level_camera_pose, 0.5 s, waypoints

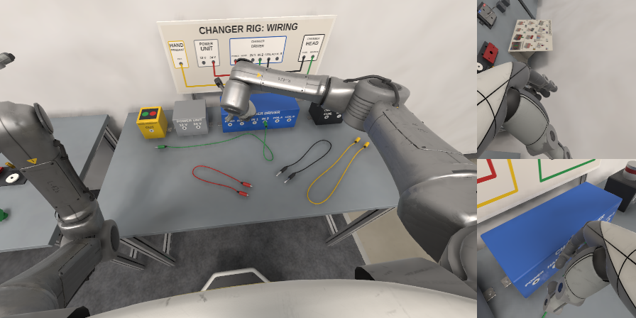R -15 508 589, -42 86 30, 79 18 59, 11, tips 17 32 122, 18 71 123, 7 47 80, -11 43 71. L -508 187 369, -6 -5 100, 95 -31 4, 104, tips 9 10 133, 25 -112 135, 7 -113 135, -11 -113 131. Base. Head -7 53. Camera 627, 0 80 60, 100 0 0
R496627397458586530579518559011t500500500i500500500m500500500r500500500 L373547342494495600595469504104t500500500i500500500m500500500r500500500 B500500500 E500500

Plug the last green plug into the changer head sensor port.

R457630389446583509532511594011
